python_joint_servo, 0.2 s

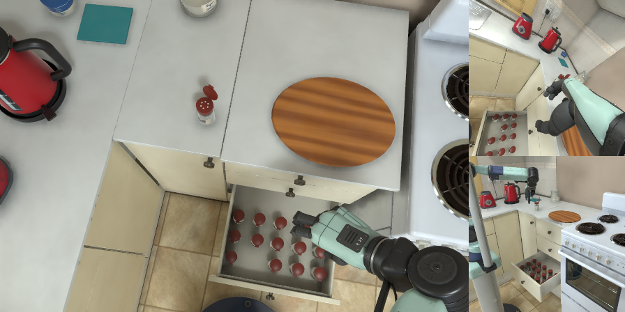R joints 118 9 -1 88 44 88 -94, -58 -427 1115, 13 -1 -99, 87 -47 12, 55, tips 15 13 124, 24 83 125, 6 84 125, -10 40 65, -21 39 59. Camera 79 -357 1819, 5 -28 -96, -98 -17 0
arm.servo_j([2.059, 0.165, -0.018, 1.539, 0.772, 1.528, -1.637])
arm.gripper.move(0.055)
arm.move_thumb(0.015, 0.013, 0.124)
arm.move_index(0.024, 0.083, 0.125)
arm.move_middle(0.006, 0.084, 0.125)
arm.move_ring(-0.010, 0.040, 0.065)
arm.move_little(-0.021, 0.039, 0.059)

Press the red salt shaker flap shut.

arm.servo_j([2.023, 0.149, -0.018, 1.580, 0.825, 1.373, -1.493])
arm.gripper.move(0.061)
arm.move_thumb(0.015, 0.009, 0.124)
arm.move_index(0.024, 0.085, 0.125)
arm.move_ring(-0.010, 0.040, 0.066)
arm.move_little(-0.021, 0.039, 0.060)
